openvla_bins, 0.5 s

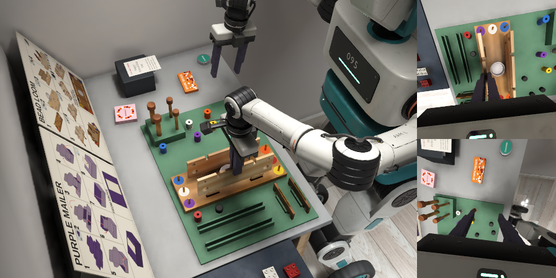R 54 -217 1413, -13 67 73, 91 -20 35, 70. L 75 81 1219, 0 64 77, -39 -71 59, 7. Base. Camera 1114, 0 -63 -78

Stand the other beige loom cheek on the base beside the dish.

128 128 128 128 128 128 140 128 129 133 128 128 128 0 128 128 128
